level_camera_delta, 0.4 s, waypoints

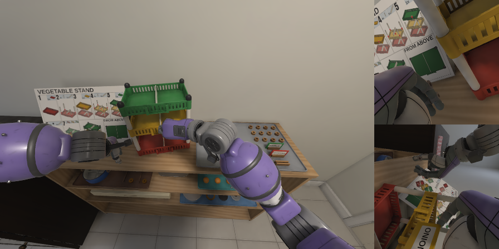R -57 329 357, -18 48 86, -98 -6 -17, 49, tips 15 3 124, 15 88 125, 6 44 63, -10 42 56. L -280 443 295, 0 100 0, 49 0 -87, 26, tips 15 -26 124, 23 -68 125, 6 -67 126, -10 -40 66. Base. Head 11 42. Camera 540, 0 67 74, 100 0 0

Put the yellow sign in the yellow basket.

R454486502503496501485t501514500i502486500m500500500r499500500 L500500500500500500499t500500500i499501500r500500500 B500500500 E498500
